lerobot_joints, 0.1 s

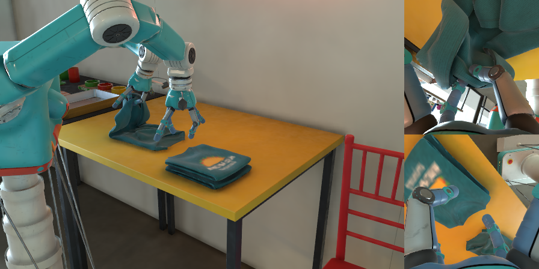R joints 122 49 -117 98 -57 62 108, 474 -167 146, 0 1 -100, -61 79 0, 50, tips 0 -32 123, 96 0 108, 0 32 123, -92 0 113. L joints 91 53 -81 108 -72 109 25, 370 238 128, -31 37 -88, 58 -66 -48, 2, tips 0 5 122, 97 0 108, 0 -11 122, -94 0 109. Torso joints 374. Base. Camera 290 -1194 534, 21 91 -36, 97 -23 -1
{"right_j1.pos": 121.9, "right_j2.pos": 49.1, "right_j3.pos": -116.9, "right_j4.pos": 98.2, "right_j5.pos": -56.8, "right_j6.pos": 62.1, "right_j7.pos": 107.8, "right_grip.pos": 40, "right_thumb_x.pos": 0.0, "right_thumb_y.pos": -31.8, "right_thumb_z.pos": 123.0, "right_index_x.pos": 96.0, "right_index_y.pos": 0.0, "right_index_z.pos": 108.2, "right_middle_x.pos": 0.0, "right_middle_y.pos": 31.7, "right_middle_z.pos": 123.4, "right_ring_x.pos": -91.5, "right_ring_y.pos": 0.0, "right_ring_z.pos": 112.6, "left_j1.pos": 91.3, "left_j2.pos": 52.8, "left_j3.pos": -80.6, "left_j4.pos": 107.8, "left_j5.pos": -72.1, "left_j6.pos": 108.6, "left_j7.pos": 25.3, "left_grip.pos": 2, "left_thumb_x.pos": 0.0, "left_thumb_y.pos": 4.8, "left_thumb_z.pos": 122.1, "left_index_x.pos": 97.0, "left_index_y.pos": 0.0, "left_index_z.pos": 107.6, "left_middle_x.pos": 0.0, "left_middle_y.pos": -10.5, "left_middle_z.pos": 122.4, "left_ring_x.pos": -94.5, "left_ring_y.pos": 0.0, "left_ring_z.pos": 109.0, "t1.pos": 373.7, "forward.pos": 0.0, "left.pos": 0.0, "turn_left.pos": 0.0}

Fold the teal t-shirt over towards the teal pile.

{"right_j1.pos": 121.7, "right_j2.pos": 49.0, "right_j3.pos": -117.0, "right_j4.pos": 98.2, "right_j5.pos": -57.0, "right_j6.pos": 61.9, "right_j7.pos": 107.8, "right_grip.pos": 40, "right_thumb_x.pos": 0.0, "right_thumb_y.pos": -31.8, "right_thumb_z.pos": 123.0, "right_index_x.pos": 96.3, "right_index_y.pos": 0.0, "right_index_z.pos": 108.0, "right_middle_x.pos": 0.0, "right_middle_y.pos": 31.8, "right_middle_z.pos": 123.3, "right_ring_x.pos": -95.2, "right_ring_y.pos": 0.0, "right_ring_z.pos": 109.1, "left_j1.pos": 94.2, "left_j2.pos": 49.1, "left_j3.pos": -85.4, "left_j4.pos": 103.1, "left_j5.pos": -71.3, "left_j6.pos": 106.0, "left_j7.pos": 23.6, "left_grip.pos": 0, "left_thumb_x.pos": 0.0, "left_thumb_y.pos": 2.3, "left_thumb_z.pos": 120.3, "left_index_x.pos": 96.5, "left_index_y.pos": 0.0, "left_index_z.pos": 107.9, "left_middle_x.pos": 0.0, "left_middle_y.pos": -6.4, "left_middle_z.pos": 120.3, "left_ring_x.pos": -96.2, "left_ring_y.pos": 0.0, "left_ring_z.pos": 107.8, "t1.pos": 375.0, "forward.pos": 0.0, "left.pos": 0.0, "turn_left.pos": 0.0}
